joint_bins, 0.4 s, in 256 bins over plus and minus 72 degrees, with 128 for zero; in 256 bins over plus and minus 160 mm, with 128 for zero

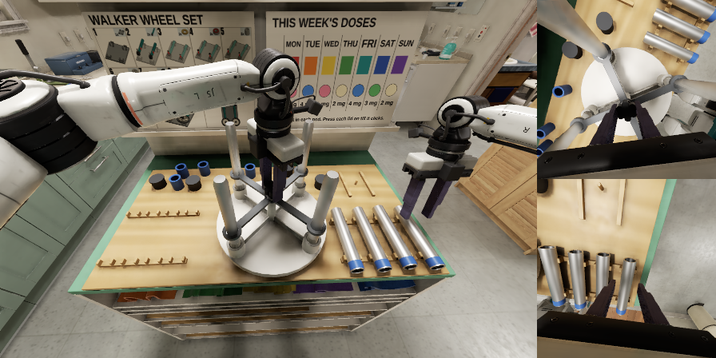R joints 99 60 -107 82 -79 96 20, 437 -416 78, -26 0 -97, 0 -100 0, 50. L joints 98 5 -89 77 -83 94 12, 470 -28 152, 0 0 -100, -86 -51 0, 38. Torso joints 384. Base. Head -3 44. Camera 152 -4 497, 72 -3 -69, -5 -100 0

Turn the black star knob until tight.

128 128 128 128 128 128 128 100 126 128 131 128 126 130 44 60 128 128 128 128 128 128
